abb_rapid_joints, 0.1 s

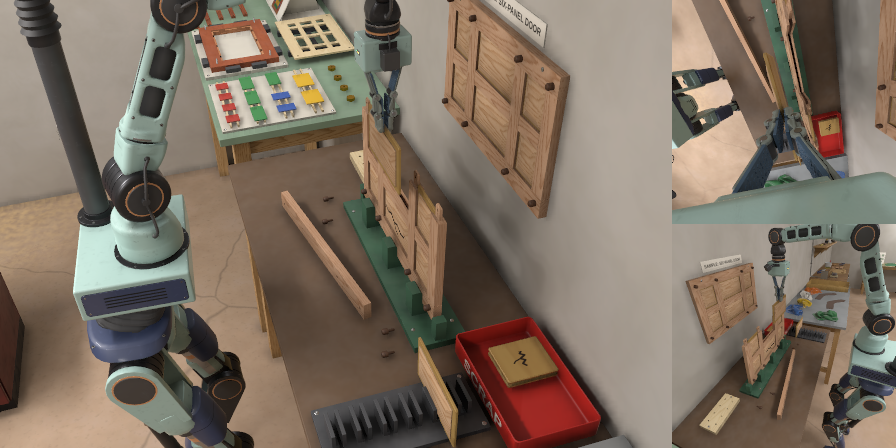R joints -17 18 -18 79 4 83 -94, 522 25 1230, 0 -2 -100, 100 6 0, 5. Torso joints 409. Base. Camera 199 -1180 1953, 14 77 -62, 98 -21 -5
MoveAbsJ [-17.3,18.2,-18.2,79.2,4.4,83.3,-94.3], vmax, fine, tool0;
g_MoveTo 4.7;
Set_torso [409.0];
Set_base [0.0,0.0,0.0];

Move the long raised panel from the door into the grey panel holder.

MoveAbsJ [-15.2,18.3,-22.3,83.4,5.5,79.5,-100.7], vmax, fine, tool0;
g_MoveTo 0.0;
Set_base [-0.1,0.0,0.0];
